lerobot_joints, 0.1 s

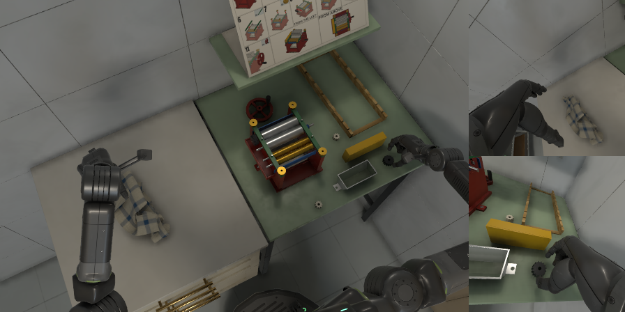R joints 104 109 -128 87 102 -27 2, 302 -641 37, 12 24 -96, 89 -46 0, 29, tips 15 16 124, 15 77 126, 6 44 74, -10 40 66, -22 39 60. L joints 89 22 -47 76 49 -102 36, 596 152 387, 0 0 -100, -100 0 0, 96, tips 15 12 123, 21 -106 124, 4 -106 125, -13 -107 122, -28 -104 102. Torso joints 383. Base. Camera 95 93 1329, 36 -21 -91, -56 -83 -3
{"right_j1.pos": 104.5, "right_j2.pos": 108.6, "right_j3.pos": -128.1, "right_j4.pos": 86.8, "right_j5.pos": 101.9, "right_j6.pos": -27.3, "right_j7.pos": 2.0, "right_grip.pos": 31, "right_thumb_x.pos": 14.8, "right_thumb_y.pos": 16.2, "right_thumb_z.pos": 124.4, "right_index_x.pos": 15.1, "right_index_y.pos": 77.4, "right_index_z.pos": 125.6, "right_middle_x.pos": 6.3, "right_middle_y.pos": 43.7, "right_middle_z.pos": 74.0, "right_ring_x.pos": -9.8, "right_ring_y.pos": 40.1, "right_ring_z.pos": 65.9, "right_little_x.pos": -21.5, "right_little_y.pos": 39.0, "right_little_z.pos": 59.8, "left_j1.pos": 88.8, "left_j2.pos": 21.9, "left_j3.pos": -47.3, "left_j4.pos": 75.7, "left_j5.pos": 48.7, "left_j6.pos": -102.1, "left_j7.pos": 35.6, "left_grip.pos": 100, "left_thumb_x.pos": 15.1, "left_thumb_y.pos": 12.0, "left_thumb_z.pos": 123.1, "left_index_x.pos": 21.1, "left_index_y.pos": -105.7, "left_index_z.pos": 124.2, "left_middle_x.pos": 4.0, "left_middle_y.pos": -106.2, "left_middle_z.pos": 125.3, "left_ring_x.pos": -12.5, "left_ring_y.pos": -106.9, "left_ring_z.pos": 121.5, "left_little_x.pos": -28.1, "left_little_y.pos": -104.4, "left_little_z.pos": 102.2, "t1.pos": 383.0, "forward.pos": 0.0, "left.pos": 0.0, "turn_left.pos": 0.0}

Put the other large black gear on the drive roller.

{"right_j1.pos": 104.2, "right_j2.pos": 108.5, "right_j3.pos": -127.9, "right_j4.pos": 87.1, "right_j5.pos": 101.5, "right_j6.pos": -27.1, "right_j7.pos": 2.6, "right_grip.pos": 31, "right_thumb_x.pos": 14.8, "right_thumb_y.pos": 16.6, "right_thumb_z.pos": 124.7, "right_index_x.pos": 15.1, "right_index_y.pos": 77.6, "right_index_z.pos": 125.6, "right_middle_x.pos": 6.6, "right_middle_y.pos": 43.7, "right_middle_z.pos": 74.5, "right_ring_x.pos": -10.6, "right_ring_y.pos": 40.1, "right_ring_z.pos": 66.0, "right_little_x.pos": -21.3, "right_little_y.pos": 39.0, "right_little_z.pos": 60.0, "left_j1.pos": 88.8, "left_j2.pos": 21.9, "left_j3.pos": -47.3, "left_j4.pos": 75.7, "left_j5.pos": 48.7, "left_j6.pos": -102.1, "left_j7.pos": 35.6, "left_grip.pos": 100, "left_thumb_x.pos": 15.0, "left_thumb_y.pos": 11.9, "left_thumb_z.pos": 123.1, "left_index_x.pos": 21.1, "left_index_y.pos": -105.6, "left_index_z.pos": 124.2, "left_middle_x.pos": 3.9, "left_middle_y.pos": -106.2, "left_middle_z.pos": 125.3, "left_ring_x.pos": -12.6, "left_ring_y.pos": -106.9, "left_ring_z.pos": 121.5, "left_little_x.pos": -28.2, "left_little_y.pos": -104.4, "left_little_z.pos": 102.2, "t1.pos": 383.0, "forward.pos": 0.0, "left.pos": -0.2, "turn_left.pos": 0.0}
